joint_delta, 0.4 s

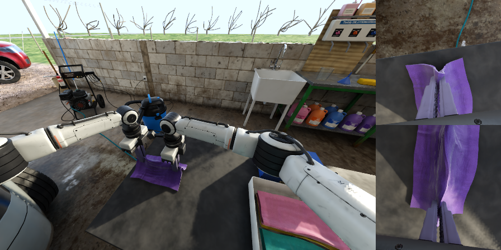R joints 76 -3 -87 61 76 -87 -8, 500 55 67, 1 0 -100, 95 -30 1, 6. L joints 78 35 -88 74 82 -82 -68, 553 224 65, 1 -1 -100, 95 -30 1, 5. Torso joints 395. Base. Head 0 37. Camera 157 0 578, 80 0 -61, 0 -100 0

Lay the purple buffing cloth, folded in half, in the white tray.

R544511528536528449519498 L546514518533525444514498 B500500500
